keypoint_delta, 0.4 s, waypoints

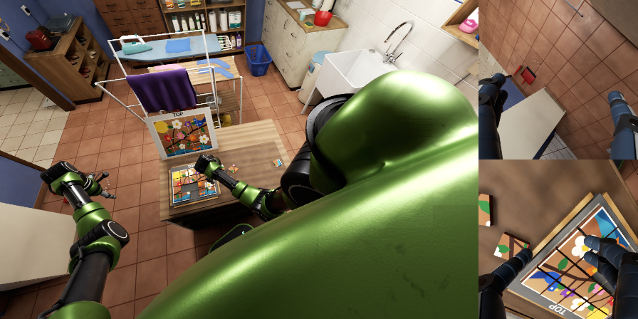R -144 900 378, -5 99 -11, -43 -12 -89, 66, tips 0 -42 145, 12 41 146, -12 41 147. L -689 773 265, -36 88 32, 66 48 -58, 126, tips 0 75 145, 12 -74 147, -12 -74 147. Base. Head -37 61. Camera 987, 0 88 48, 100 0 0

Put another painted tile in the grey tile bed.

R512502554447493530578510512t500499500i500500500m500500500 L500500500500500500500500500 B500500500 E500500
